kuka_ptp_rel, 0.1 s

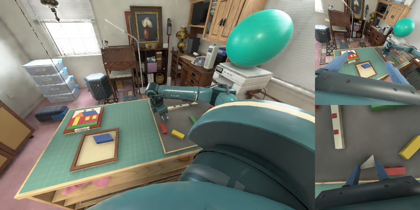R joints 51 64 -60 105 -117 104 146, 403 -401 900, -11 -30 -95, -93 36 0, 42. L joints 49 40 -1 111 -83 86 -10, 466 191 1246, 42 -85 -33, -88 -46 8, 110. Torso joints 421. Base. Head -43 39. Camera 92 -59 1360, 57 -53 -63, -68 -73 0

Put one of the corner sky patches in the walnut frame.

R: PTP_REL {A1 0.99, A2 -0.12, A3 0.49, A4 0.67, A5 1.22, A6 0.63, A7 -2.99}
R: GRIP(32.4)
